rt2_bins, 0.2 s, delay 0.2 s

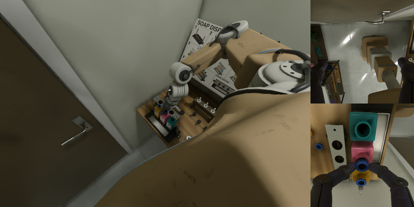R 298 -323 1001, 20 0 -98, 0 100 0, 20, tips 0 -19 146, 0 18 147. L 394 228 1414, 0 0 -100, 0 -100 0, 126, tips 0 75 146, 0 -74 147. Base. Head -40 55. Camera 70 -48 1583, 44 -37 -82, -64 -77 0

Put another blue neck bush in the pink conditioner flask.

0 128 127 124 128 128 128 245 128 128 128 128 128 128 128 128 128 128 128 128 0 128 128 128 128 128 128 128 128 128 128 128
